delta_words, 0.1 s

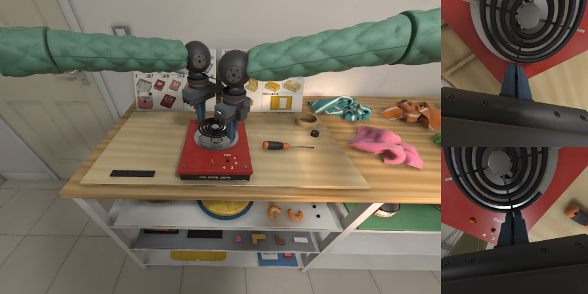R 37 355 466, 0 100 0, 71 0 70, 2. L -73 356 575, 0 100 0, -71 0 -70, 2. Base. Camera 476, 0 66 75, 100 0 0

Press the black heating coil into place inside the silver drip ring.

R right 1 up 1 tipaway 0 close 2 L right 1 up 2 tipaway 0 close 2 B500500500
